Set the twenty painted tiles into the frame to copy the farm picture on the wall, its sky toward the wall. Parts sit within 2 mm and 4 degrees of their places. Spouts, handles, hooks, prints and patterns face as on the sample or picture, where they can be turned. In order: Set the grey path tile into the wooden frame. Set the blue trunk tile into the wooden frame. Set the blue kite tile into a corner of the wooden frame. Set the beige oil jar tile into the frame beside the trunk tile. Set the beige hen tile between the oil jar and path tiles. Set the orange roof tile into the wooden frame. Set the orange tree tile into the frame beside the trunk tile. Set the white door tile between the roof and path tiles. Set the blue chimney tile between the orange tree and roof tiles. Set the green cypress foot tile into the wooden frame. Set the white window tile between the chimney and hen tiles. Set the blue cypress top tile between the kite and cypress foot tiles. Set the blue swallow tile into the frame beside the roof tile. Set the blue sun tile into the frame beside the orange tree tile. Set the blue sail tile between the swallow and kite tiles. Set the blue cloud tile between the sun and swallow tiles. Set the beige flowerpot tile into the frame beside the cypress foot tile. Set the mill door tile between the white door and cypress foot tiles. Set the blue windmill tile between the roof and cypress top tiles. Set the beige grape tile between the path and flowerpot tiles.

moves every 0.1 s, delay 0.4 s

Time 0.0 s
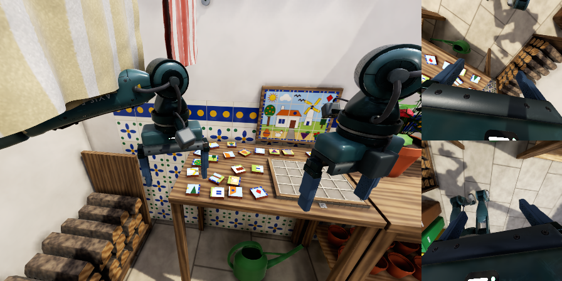C528 R556561309500600501598500522110e619507268 L483566328500600500402500479110e420523289 E488528

hold
B501499499
B503496496
B506492493
B510488489
B514484485
B516481481
B519477478
B521473475
B524470473
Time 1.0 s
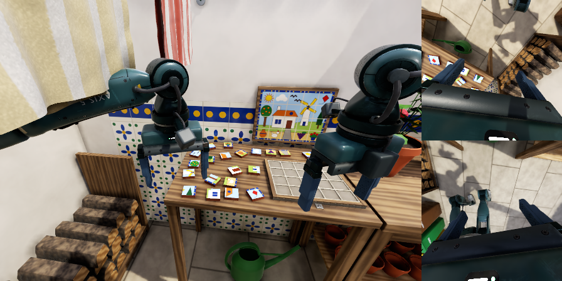C528 R556561309500600501598499522110e619507268 L483566328500600500402500479110e420523289 E488528

B526468470
B528466468
B530463465
B531461464
B532460462
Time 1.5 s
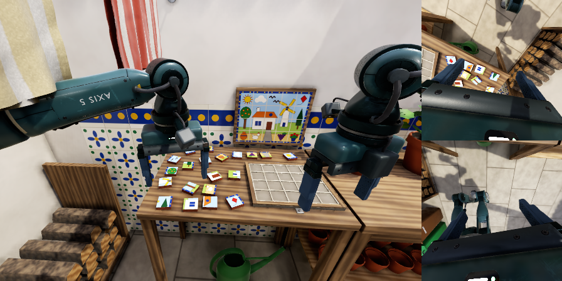C528 R556561309500600501598499522110e619507268 L483566328500600500402500479110e420523289 E488528

B532459462
B533458461
B533458461
B533459462
B532460463
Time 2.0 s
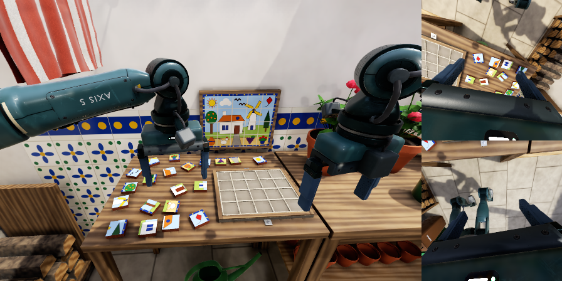C528 R556561309500600501598500522110e619507268 L483566328500600500402500479110e420523289 E488528

B531461463
B530462464
B529464466
B527466469
B525469471
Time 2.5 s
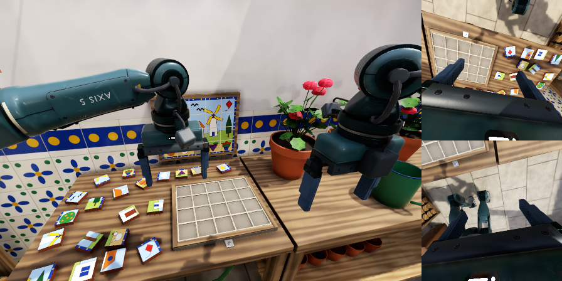C528 R556561309500600501598500522110e619507268 L483566328500600500402500479110e420523289 E488528

B523472474
B520475477
B517479480
B514482483
B512486487
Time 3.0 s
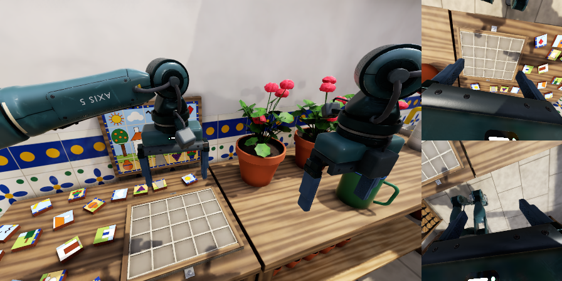C528 R556561309500600501598500522110e619507268 L483566328500600500402500479110e419523289 E487528

B509490491
B505495494
hold
hold
hold
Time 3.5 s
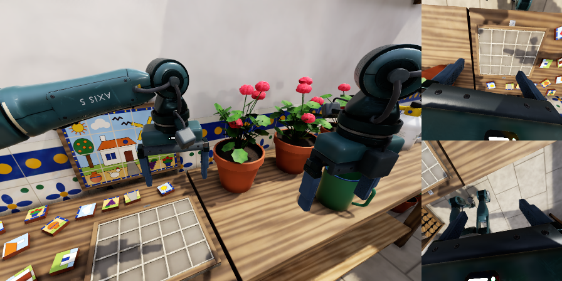C528 R556561309500600501598500522110e619507268 L483566328500600500402500479110e419523289 E487528

hold
hold
E512505
E539515
E572529
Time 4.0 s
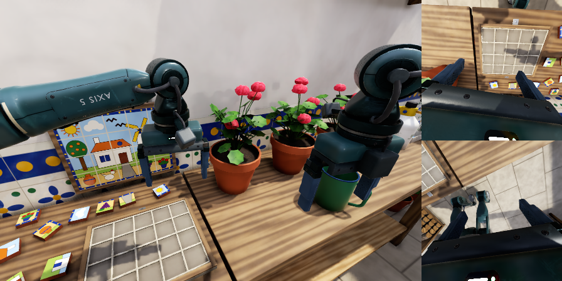C528 R556561309500600501598500522110e619507268 L483566328500600500402500479110e420523289 E488528

E600540
E611545
E601540
E571529
hold
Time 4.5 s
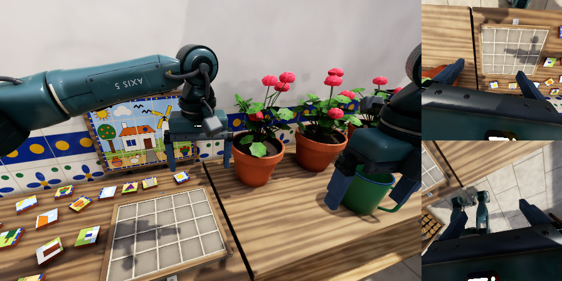C532 R570559298500600501600500505110e625506247 L500564330500600500400500496110e431521303 E497531

hold
hold
hold
hold
hold
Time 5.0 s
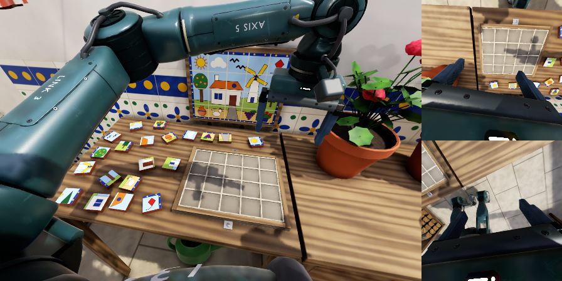C541 R593555266501600500593500464110e623502197 L543560323500600500407500537110e468517326 E521541

L499502502500500500460
L498505506501499500460
L494512516502498499460
L491520527503496499462
L487530539505495498500
L484536548506494498500
L481540553507493498500
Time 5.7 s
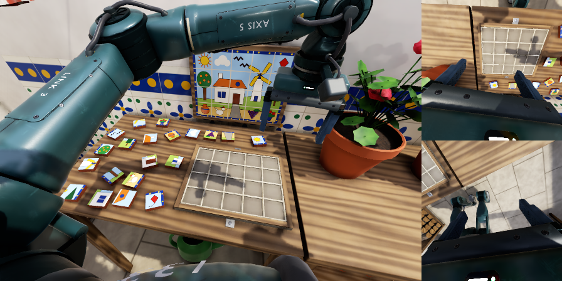C542 R593555265501600500593500463110e622502196 L543561324500600500407500537098e469518326 E522541

L481541554508493498500
L481541554508493498500
L481541554507493498500
L481541555507493498500
L481541554508493499500
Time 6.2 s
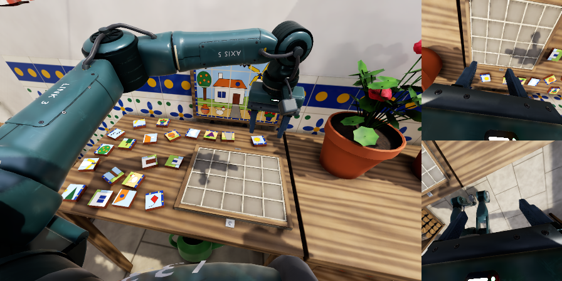C542 R593555265501600500593500463110e622502196 L536576344503600509404500528060e460526330 E522541

L481539553508493499500
L482538551508493499500
L485532544507494499500
L489525534505496499500
L494515521503498499500
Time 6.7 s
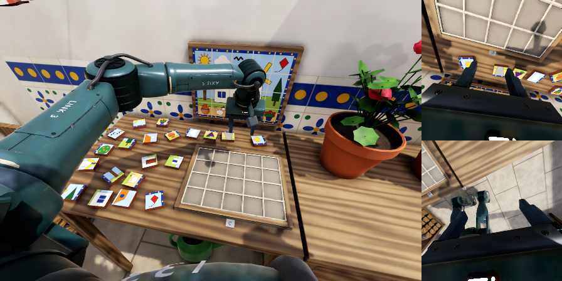C542 R593555265501600500593500463110e622502196 L527598373504597522401500516060e456537332 E522541

L497507511502499500500
hold
hold
hold
L501504500
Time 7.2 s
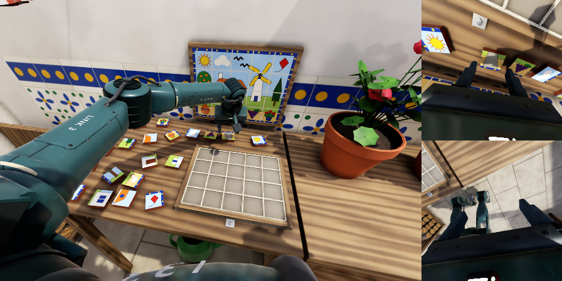C542 R593555265501600500593500463110e622502196 L519613393502595531400500507060e459546331 E522541

L501508500500500499500
L502512499500501499500
L501513500
L501512500
L500511500500500500483
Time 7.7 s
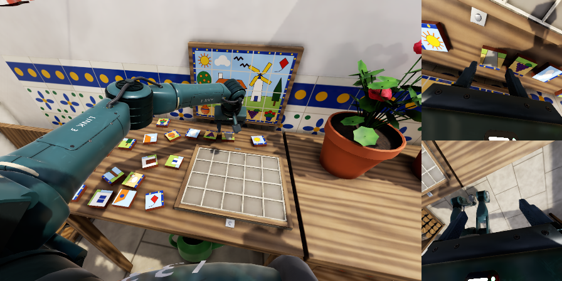C542 R593555265501600500593500463110e622502196 L519614394502595532400500507060e460546331 E522541

L500506500
L500503500
hold
hold
L500501500500500500492
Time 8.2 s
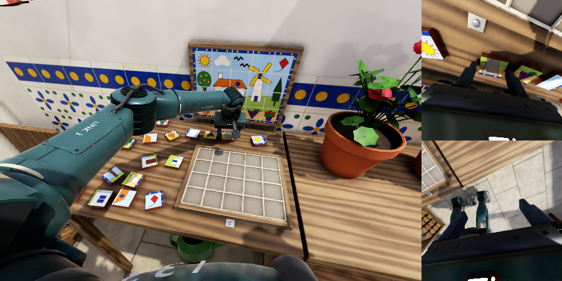C542 R593555265501600500593500463110e622502196 L520620394503595532400501508058e461550330 E522541

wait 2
L500497500
L500493499
L500487499500499500500
L500483497500496500500
L499480491500488500500
L498479484500480500500
L497481476500471500500
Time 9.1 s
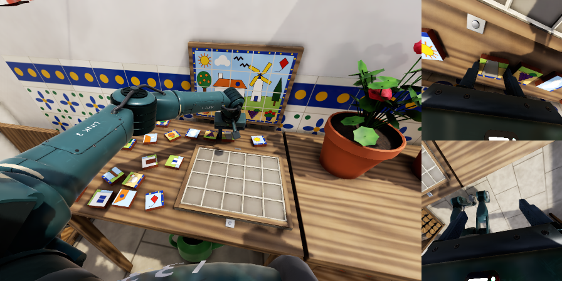C542 R593555265501600500593500463110e622502196 L520620393503595532400501508051e461549330 E522541

L497485470500464500500
L497491467500460500500
L497496466500459500500
L497499465499458500500
L497500464499458500500
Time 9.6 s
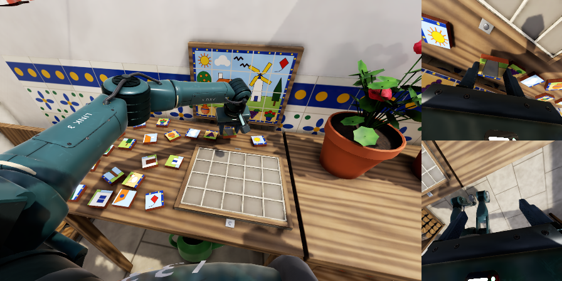C542 R593555265501600500593500463110e622502196 L519610387495595532402501481051e459543331 E522541

L498501464500458500500
L498501464500458500500
L499500464500458499500e502502500
L499500463500459499500
L499500464500459500500
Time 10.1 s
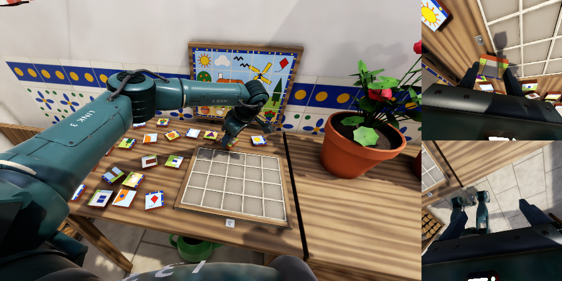C542 R593555265501600500593500463110e622502196 L517608369475595520439500420051e463542331 E522541

L500500464500458500500
L500501464499458500500
L501501464499458500500
L501502464500458500500
L502503465500459500500
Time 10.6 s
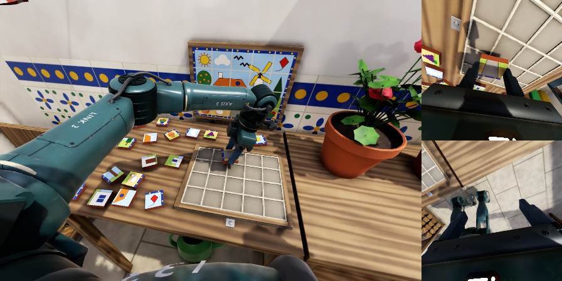C542 R593555265501600500593500463110e622501196 L517607351468595498509501400051e463543331 E522541

L502505466500459500500
L503506467500460500500
L503506472500466500500
L502505479499474499500
L501504488499484500500
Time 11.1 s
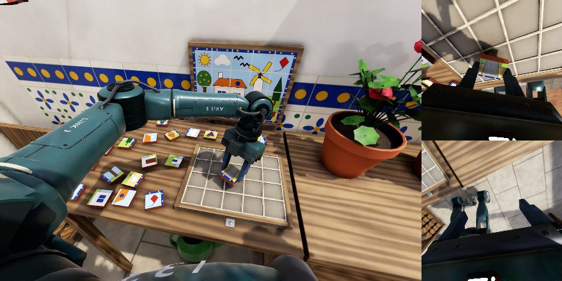C542 R593555265501600500593500463110e622501196 L517608332479595477574500433051e455548331 E522541

L500503494500492500500
L500501497500497500500
L500500499
hold
hold
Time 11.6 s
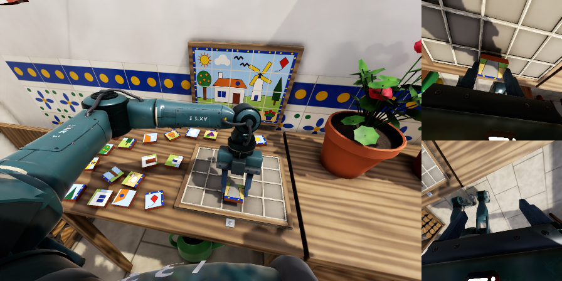C542 R593555265501600500593500463110e622501196 L518611319494595468598499480051e447552331 E522541

L499501500
L499502498501500501500
L498505497
L498507497500501500500
L498508498
L498508498
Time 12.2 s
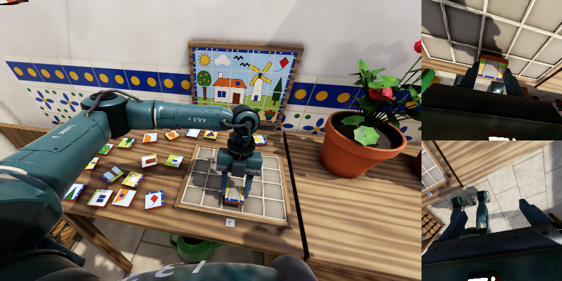C542 R593555265501600500593500463110e622501196 L518611318495595468598499482051e446552330 E522541

L499508499
L500506500
L501503500
L500502500500500500510
hold
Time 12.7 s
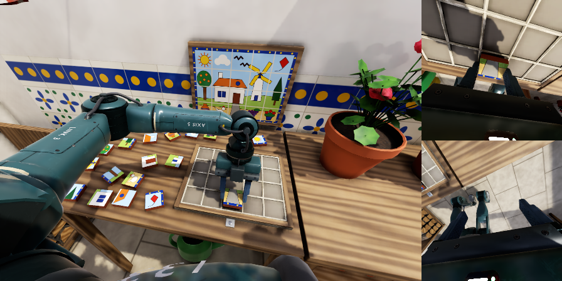C542 R593555265501600500593500463110e622501196 L517615317494595469598500481051e445554330 E522541

hold
hold
hold
L500499500
L500497500
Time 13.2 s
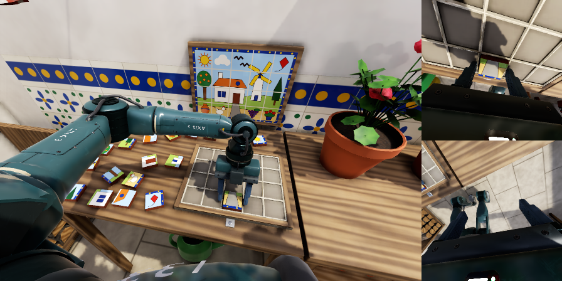C542 R593555265501600500593500463110e622501196 L517617317494595468598500482061e446555330 E522541

L498494501
L493492502501501500500
L481491505502503500500
L468491508503504500500
L453493513504505499500
L443494515505507498500e447486489
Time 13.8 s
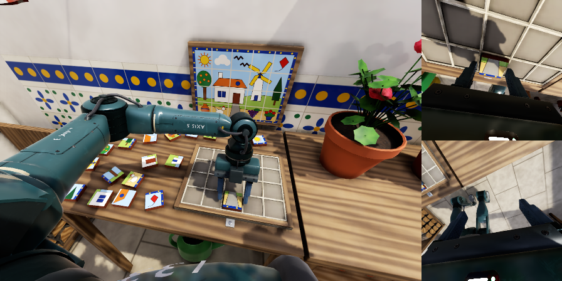C542 R593555265501600500593500463110e622501196 L516615317494595469598500481061e445554330 E522541

L438496517506508498500
L436498517506508499500
L435500517506507499500
L435500517506507499500
L435500517506508498500
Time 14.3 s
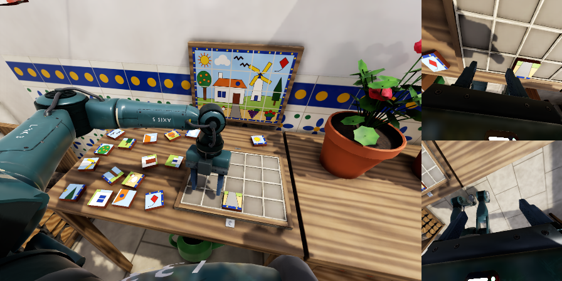C542 R593555265501600500593500463110e622502196 L495612323494597476596500472061e427550328 E522541

L436501517505508498500
L436502517505508498500
L436503517506508498500
L437504517506508498500
L439505516505507498500
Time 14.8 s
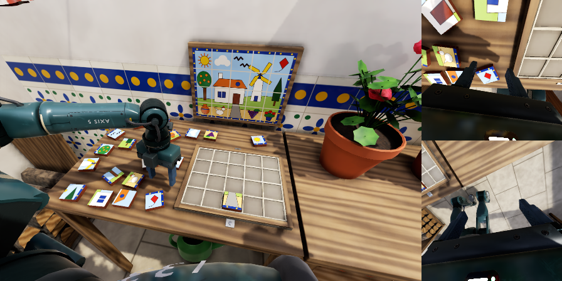C542 R593555265501600500593500463110e622502196 L461612332495599488591500459061e398545312 E522541

L449506513504506498500
L460505510503505498500
L475504507502503499500
L487503504
L497502501501501500500
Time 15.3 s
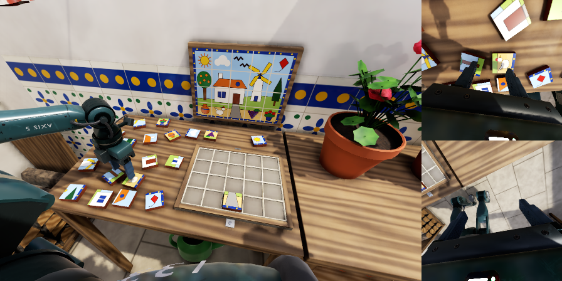C542 R593555265501600500593500463110e622502196 L429614341498600498585500448061e381541291 E522541

hold
L500500500
hold
hold
L500503499500501500500
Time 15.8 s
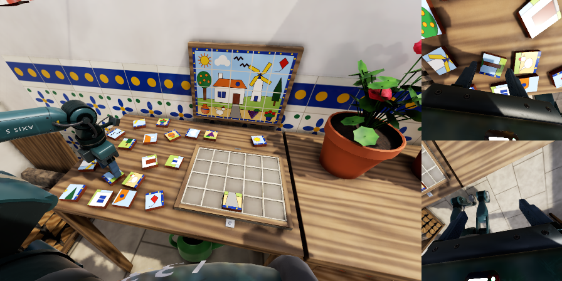C542 R593555265501600500593500463110e622502196 L420615343500600501583500444061e378539284 E522541

L500506498499502500500
L500509497499503500500
L500510498
L500510499500501500500
L500508500500501500500
L501505500
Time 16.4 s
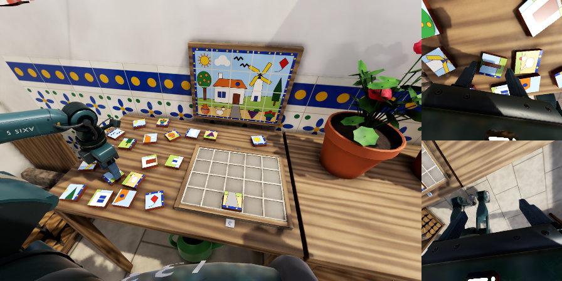C542 R593555265501600500593500463110e622502196 L420617343500600500582500443061e378539284 E522541

hold
hold
L500500500500500500483
hold
hold
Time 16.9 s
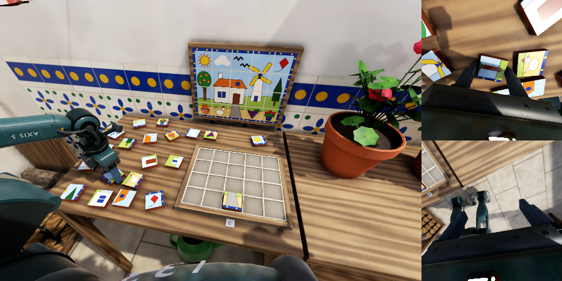C542 R593555265501600500593500463110e622502196 L420621342500600500581500441061e378540285 E522541

hold
hold
L500500500500500500492
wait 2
L500497500
L500493500
L503488500500501500500
L507484500500503500500
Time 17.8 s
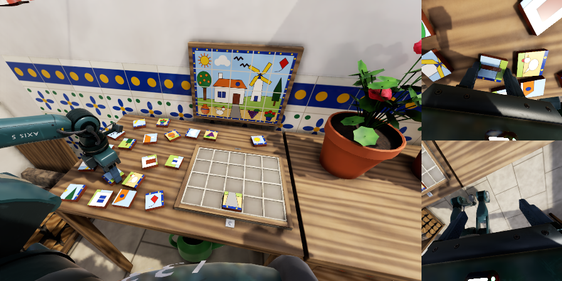C542 R593555265501600500593500463110e622502196 L420621342500600500581500441051e379540285 E522541

L518481499500508500500
L532480498500514500500
L548483497500521500500
L557486496500526500500
L563492496500529500500e523504540
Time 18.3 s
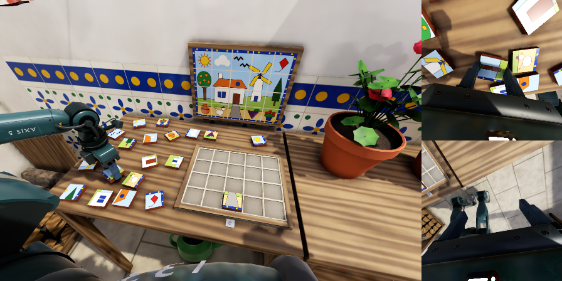C542 R593555265501600500593500463110e622502196 L422616342500600500579500439051e378539285 E522541

L565496496500530500500
L565500496500530500500
L566504495499530500500
L564505496500529499500
L561506496500528499500
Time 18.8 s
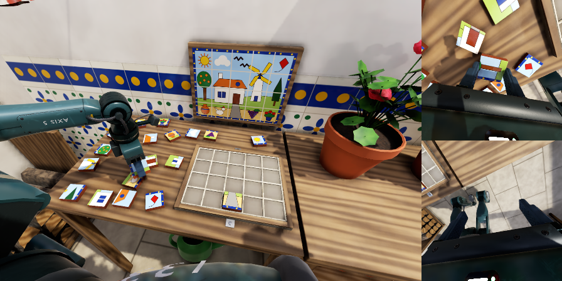C542 R593555265501600500593499463110e622502196 L449609340499600500547500411051e385542297 E522541

L552506496500523499500
L541505497500518500500
L525504498500511500500
L513503499500506500500
hold
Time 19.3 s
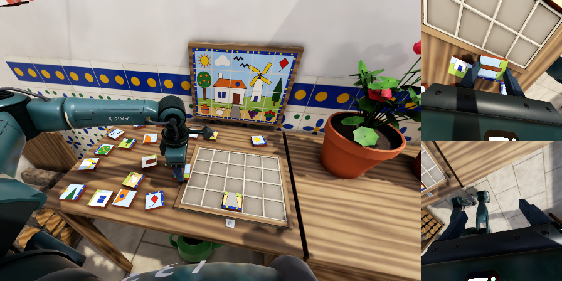C542 R593555265501600500593499463110e622502196 L482611338500600500496500400051e407546318 E522541

hold
hold
hold
L500502500
L500505499500501499500
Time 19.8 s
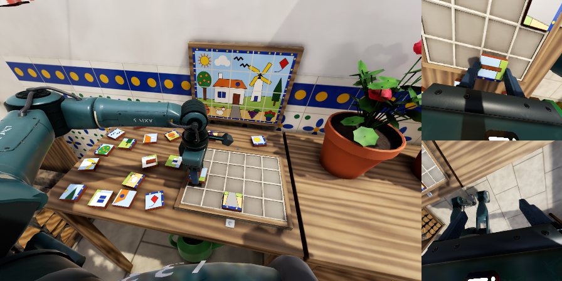C542 R593555265501600500593500463110e622502196 L491612337500600500481500402051e418548324 E522541

L500509499
L499510499e500500500
L499509500
L500506501
L500504500
L500502500500500500510
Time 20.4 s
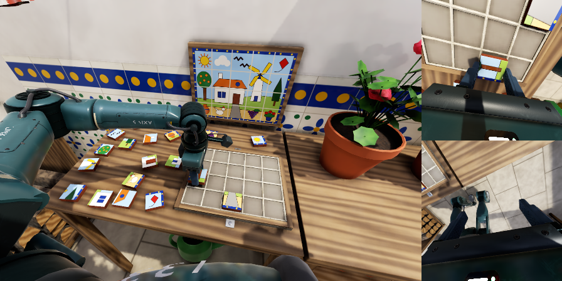C542 R593555265501600500593500463110e622502196 L491614337501600500481500402051e417549324 E522541

hold
hold
hold
hold
L500499500
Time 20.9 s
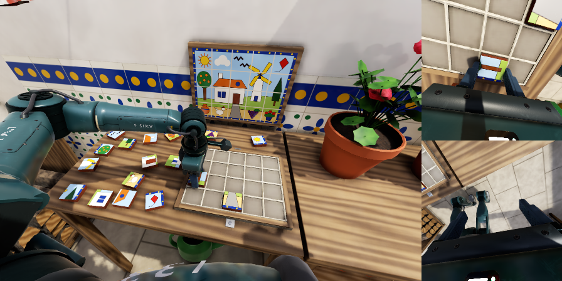C542 R593555265501600500593500463110e622502196 L491617337500600500481500402054e418549324 E522541

L500497499
L497494498500499500500
L492492495500497499500
L480492489500492497500
L468492481500487495500
L455496474499482493500
L448499470499479491500
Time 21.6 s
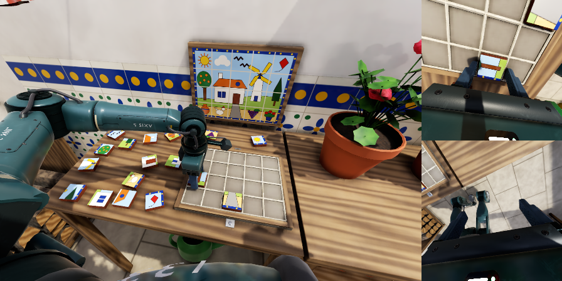C542 R593555265501600500593500463110e622502196 L490616337500600500481500402061e417548324 E522541

L450502472500480492500
L459504476501484494500
L474505485501490496500
L486503492500495498500
hold
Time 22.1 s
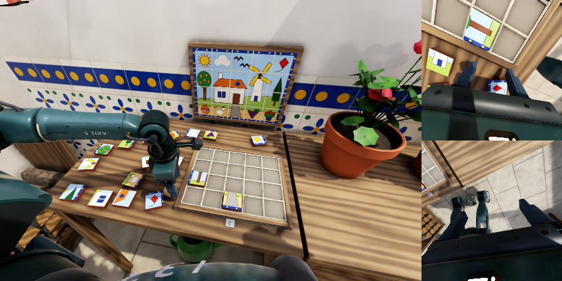C542 R593555265501600500593500463110e622502196 L473613326511599501506500400061e395546308 E522541

L499501499
hold
hold
L499503501500499500500
L499506501
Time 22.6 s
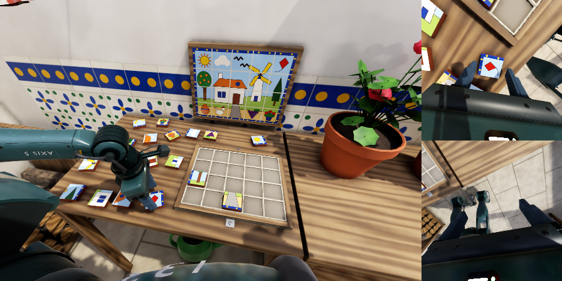C542 R593555265501600500593500463110e622502196 L460615319517598504523500403061e382542292 E522541

L499510501
L499511501
L499510501500499500500
L500508500
L500505500
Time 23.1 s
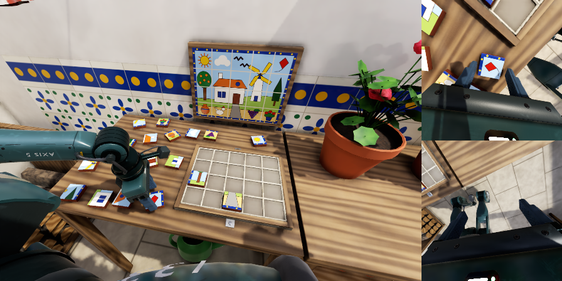C542 R593555265501600500593500463110e622502196 L460617319517598504524500403061e382542292 E522541

hold
hold
L500500500500500500483
hold
hold
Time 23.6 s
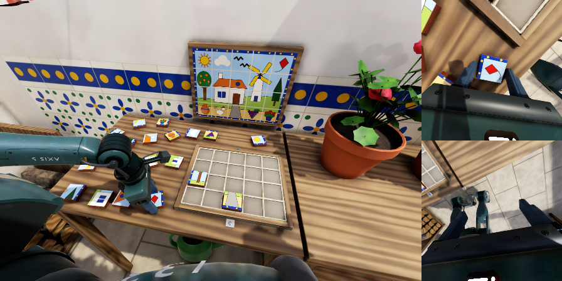C542 R593555265501600500593500463110e622502196 L460621320517598504524500403061e383543293 E522541

hold
hold
L501500500500500500491
hold
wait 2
L499497500
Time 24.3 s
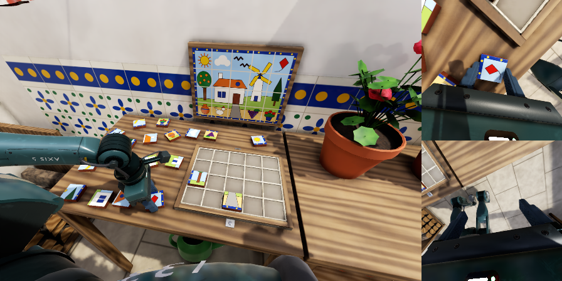C542 R593555265501600500593500463110e622502196 L460621320517598504524500403051e383543293 E522541

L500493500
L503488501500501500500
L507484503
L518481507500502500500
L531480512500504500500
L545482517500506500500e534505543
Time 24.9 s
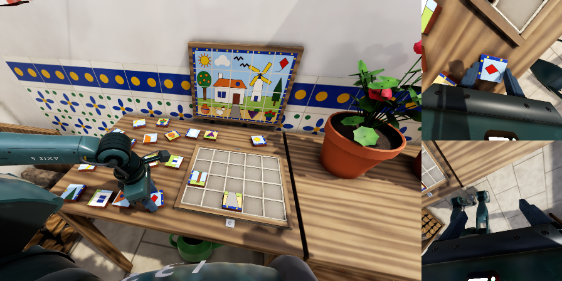C542 R593555265501600500593500463110e622502196 L460620320517598504524500403051e383543293 E522541

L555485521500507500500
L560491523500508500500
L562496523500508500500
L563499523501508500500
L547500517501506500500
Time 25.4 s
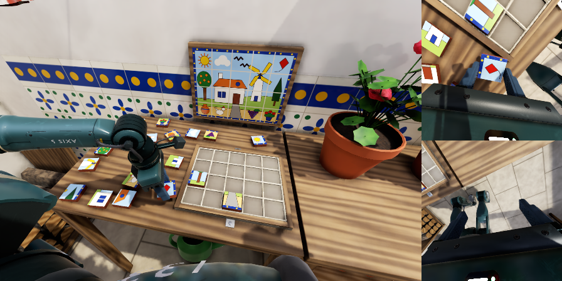C542 R593555265501600500593499463110e622502196 L472610324517599503519500402052e391545304 E522541

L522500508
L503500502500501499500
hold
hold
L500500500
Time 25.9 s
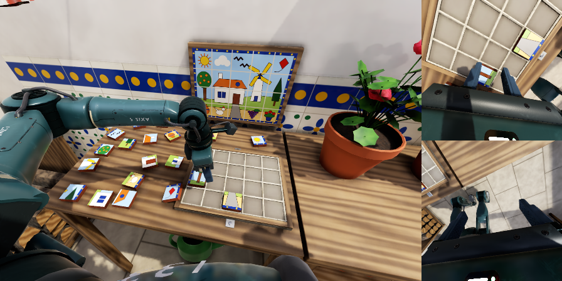C542 R593555265501600500593499463110e622502196 L502608335516599501505500400042e418548324 E522541

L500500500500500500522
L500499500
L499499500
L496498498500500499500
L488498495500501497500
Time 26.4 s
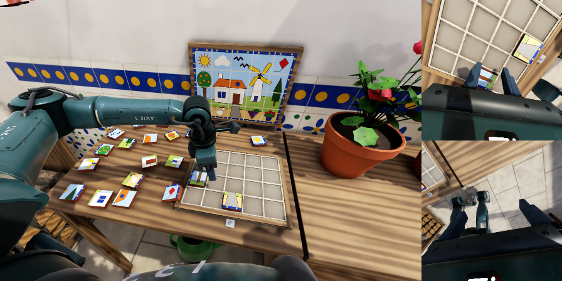C542 R593555265501600500593500463110e622502196 L503608336517599501504500400042e419548325 E522541

L476497490501503495500
L462498486501505492500
L452499481500506489500
L449501480499506489500
L454502482499505490500
